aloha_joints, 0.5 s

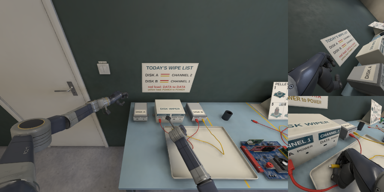R joints 27 21 -45 79 -20 -65 93, 586 -221 -1, 37 21 -91, 49 -87 0, 3, tips 18 33 105, 18 59 107, 6 43 73, -10 40 65, -21 39 58. L joints 30 76 -109 38 22 41 64, 735 134 174, 47 -53 -71, -47 53 -71, 15, tips 17 -25 106, 17 -69 107, 6 -43 75, -10 -40 66, -21 -39 60. Torso joints 658. Base. Head 0 37. Camera 120 1 683, 79 0 -61, 0 -100 0
[0.525, 1.322, -1.906, 0.656, 0.376, 0.711, 1.113, 0.16, 0.017, -0.025, 0.106, 0.017, -0.069, 0.107, 0.006, -0.043, 0.075, -0.010, -0.040, 0.066, -0.021, -0.039, 0.060, 0.467, 0.360, -0.779, 1.377, -0.351, -1.142, 1.617, 0.03, 0.018, 0.033, 0.105, 0.018, 0.059, 0.107, 0.006, 0.043, 0.073, -0.010, 0.040, 0.065, -0.021, 0.039, 0.058, 0.658, 0.000, 0.000, 0.000, 0.002, 0.651]

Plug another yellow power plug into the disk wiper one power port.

[0.523, 1.322, -1.906, 0.653, 0.376, 0.712, 1.115, 0.16, 0.017, -0.025, 0.106, 0.017, -0.069, 0.107, 0.006, -0.043, 0.075, -0.010, -0.040, 0.067, -0.021, -0.039, 0.060, 0.467, 0.357, -0.779, 1.371, -0.350, -1.139, 1.618, 0.00, 0.018, 0.041, 0.103, 0.020, 0.051, 0.105, 0.006, 0.043, 0.067, -0.010, 0.040, 0.060, -0.020, 0.040, 0.054, 0.657, 0.000, 0.000, 0.001, 0.002, 0.651]
